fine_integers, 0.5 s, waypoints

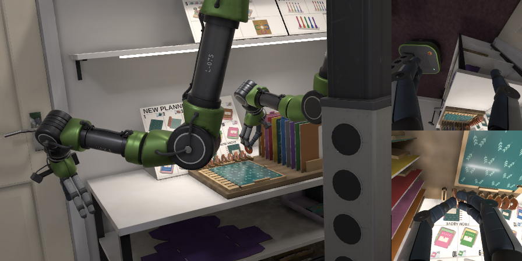R 599 -314 880, 31 3 -95, -2 100 2, 0, tips 0 -8 143, 12 8 146, -12 8 146. L 493 440 893, -2 -21 -98, 100 -7 0, 126, tips 0 75 145, 12 -74 147, -12 -74 147. Base. Camera -581 830 1295, 78 -59 -21, -61 -79 -8
59854,-31411,88006,-227,28295,387,0,0,-766,14334,1152,793,14630,-1151,786,14615,49271,44025,89332,21890,20419,-2308,12610,0,7540,14510,1152,-7407,14654,-1151,-7407,14654,0,0,0

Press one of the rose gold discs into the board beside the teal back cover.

51267,-22208,88000,-9436,27307,2108,63,0,1735,12833,1152,-1545,13390,-1151,-1479,13452,49304,44018,89325,21887,20417,-2327,12610,0,7594,14503,1152,-7410,14652,-1151,-7410,14652,-5,-1,-1
